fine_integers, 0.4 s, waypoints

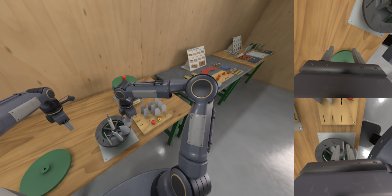R 436 -55 174, 2 1 -100, -94 -33 -2, 20. L 513 285 176, 0 -1 -100, -86 -51 1, 60. Base. Camera 52 -28 672, 70 -26 -66, -35 -94 0
43576,-5459,17409,-25548,18035,-129,2011,51269,28472,17646,27187,-15543,50,6010,0,0,0

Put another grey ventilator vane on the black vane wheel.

52096,-16929,10497,-24903,19229,-78,2011,51291,28414,17655,27197,-15549,42,6011,0,-9,-1
